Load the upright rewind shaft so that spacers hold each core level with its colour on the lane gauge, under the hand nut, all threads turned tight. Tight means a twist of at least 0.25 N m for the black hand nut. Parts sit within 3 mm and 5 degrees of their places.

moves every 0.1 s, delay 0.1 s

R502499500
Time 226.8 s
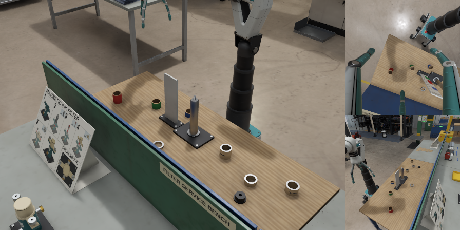C537 R472682703500600500559500419175t500404700i583548700m417548700e487624789

B501502501
B504509504
B508518507
B511528511
B515537515
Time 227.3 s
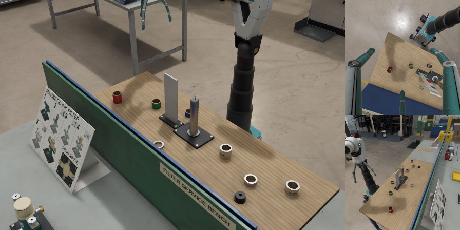C537 R473682697501600499560499420175t500404700i583548700m417548700e487624783

B518545518
B521551521
B522556524
B524559525
B525562526
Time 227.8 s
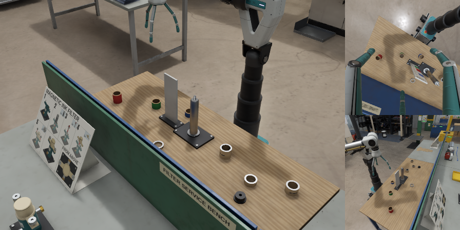C537 R483682658500600500566500425175t500404700i583548700m417548700e489623748

B526564527
B526565528
B526565528
B525562526
B524558524
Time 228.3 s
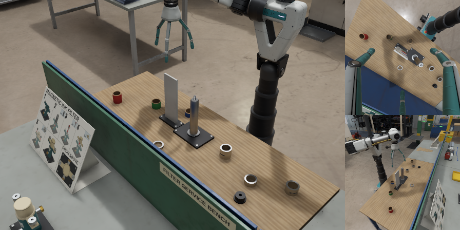C537 R500682611500600500573500432175t500404700i583548700m417548700e497624702

B522553522
B519547520
B516539517
B513531513
B509523510
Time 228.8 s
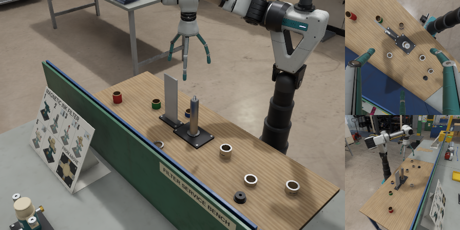C537 R515682577500600500578500437175t500404700i583548700m417548700e506624667

B505514506
hold
hold
hold
hold
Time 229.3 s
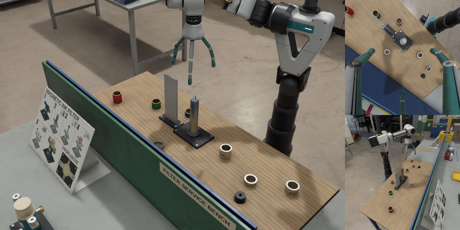C537 R518682571500600500579500438175t500404700i583548700m417548700e508624659

hold
hold
hold
hold
hold
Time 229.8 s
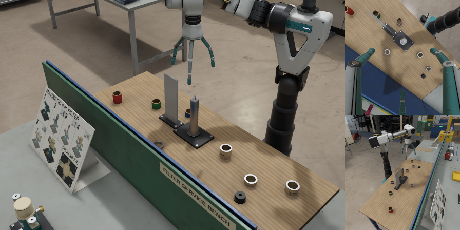C537 R518682571500600500579500438175t500404700i583548700m417548700e509624658

hold
R510511492500498500500t500501500i499500500m501500500
R519524482500496500500t500507500i494497500m506497500
R528537473500494500500t500512500i490494500m510494500
R532543468500493500500t500511500i490494500m510494500
R535546467500493500500t500511500i491494500m509494500
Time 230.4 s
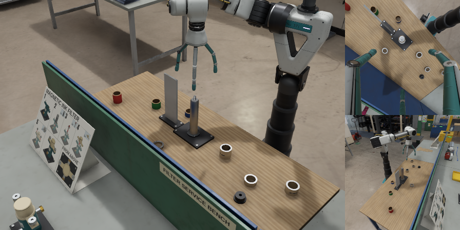C537 R523689566500600500581500441165t500411700i577545700m423545700e508625653

R535547467500493500500t500511500i491495500m509494500
R535547467499493500500t500511500i491495500m509495500e500510461
R535547466499493500500t500511500i490495500m510495500
R535547466499493500500t500511500i490494500m510495500
R535547466499492500500t500511500i491494500m510495500
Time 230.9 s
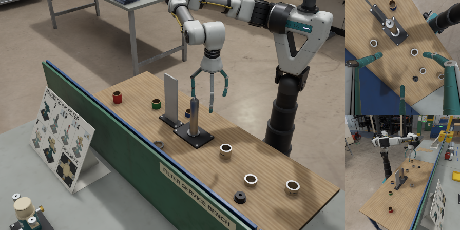C537 R537709552500600501587500450130t500429700i562536700m438536700e508628635

R535547467499492500500t500511500i491494500m510494500
R535547467499492500500t500511500i490494500m510494500
R535547467499493500500t500511500i490495500m510494500
R535547466499493500500t500511500i490495500m510494500
R535547466499493500500t500501500i499500500m501499500e517523455
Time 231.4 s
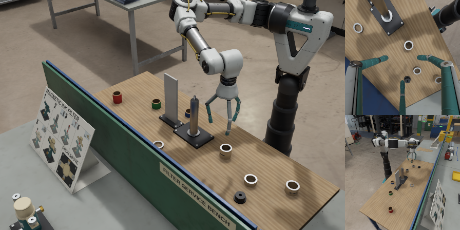C537 R552730538500600501592500460094t500447700i547527700m454527700e512637614

R535547466499493500500t500511498i486492498m514492498
R535547466499493500500t500502500i498499500m502499500
R534547466499492500500t500504500i496497500m504498500
R534547467499492500500t500499501
R534546468499493500500
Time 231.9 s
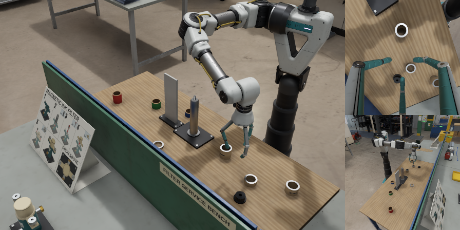C537 R567751523500600501596500470074t500456699i538522699m463522699e522648593

R530540472499494501500
R525532477499495501500
R515519486
R508509494
R502502498
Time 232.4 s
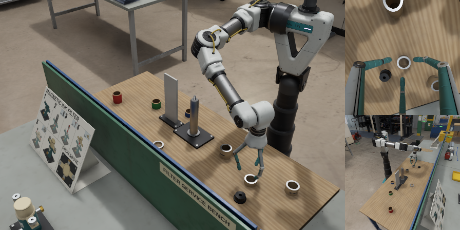C537 R579768512500600501598500479073t500457700i538521700m463522700e534660580

hold
hold
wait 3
R503498500
hold
hold
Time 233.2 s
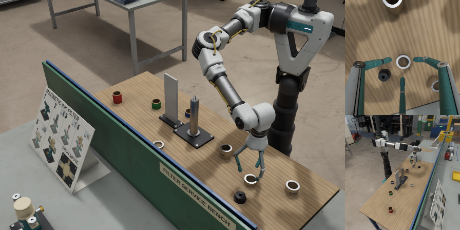C537 R579768512500600500598500479073t500457700i538521700m463522700e534660580

R502498501
hold
hold
R501499500
R502506500
R502519500
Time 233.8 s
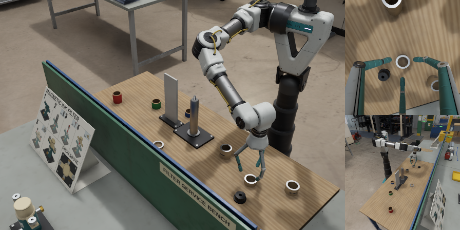C537 R579768512500600500598500479073t500457700i538521700m463522700e534660580

R503530501
R503533501
R502526500
hold
R501505500
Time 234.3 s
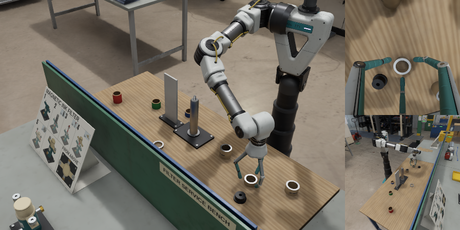C537 R580779512500600500598500479073t500457700i538521700m463522700e536667579

hold
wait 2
Rt500503500i497499500m502498500
Rt500509500i493496500m507496500
Rt500512500i489494500m510494500
Rt500504499i495497499m506497499
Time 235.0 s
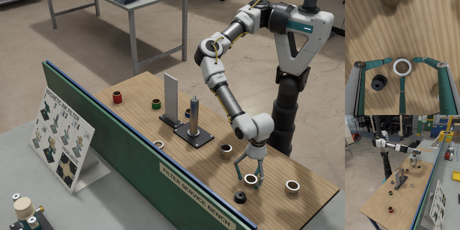C537 R579780512500600500598500479067t500460700i535520700m465520700e536668579

Rt500517496i478487494m522487494
Rt500503500i497499500m503499500
Rt500513497i484491496m515491496
Rt500527492i467481488m533481488
R501496501t500536487i456474480m544474480
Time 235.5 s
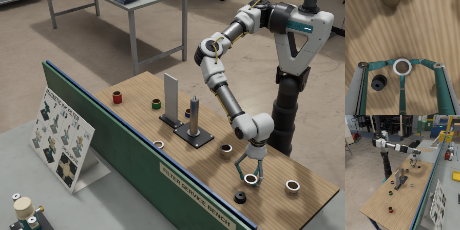C537 R579780512500600500598500479048t500469699i526515699m474515699e536667579

R499482503t500530490i462477483m539477483
R496465508t500525492i466479486m534479486
R489453518t500522494i469480488m531481488
R482450529t500521494i471481489m529482489
R475454539t500520495i472482490m528483490e467465537
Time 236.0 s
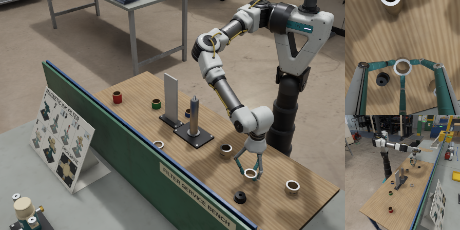C537 R578771514500600500598500479046t500472698i525516699m475516699e532661582

R471458545i472483490
R469461547
R469462548t500519495
R469462548
R469462549i473483490m527484490
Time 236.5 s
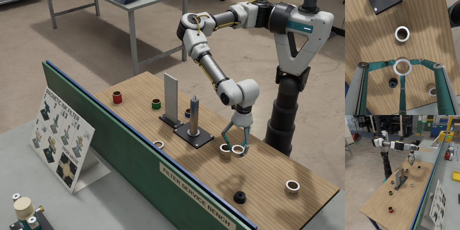C537 R563751534500600499598500479046t500471698i525516699m475516699e515645605

R469463548501499499500
R469463548e482480563
R469463548e486482564
R469462548
R469462548
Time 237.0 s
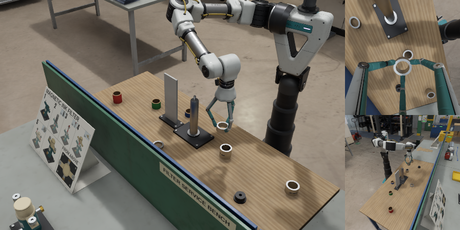C537 R550737553501600499598499480046t500471698i525516699m475516699e508638627

R469462548
R469462548
R469462548
R469463548
R470464547
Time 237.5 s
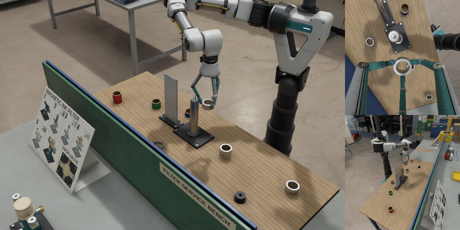C537 R535721573501600499598499480046t500471698i525515699m475516699e505636656

R474468541e510506554
R479473533e510504541
R488483520
R495491509i472484490m528484490
hold
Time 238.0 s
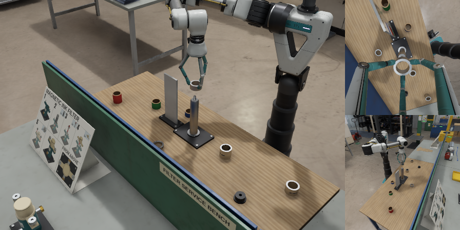C537 R524709590501600499598499480046t500471698i525516699m475516699e509638677

hold
hold
hold
hold
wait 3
R502514499t500518496
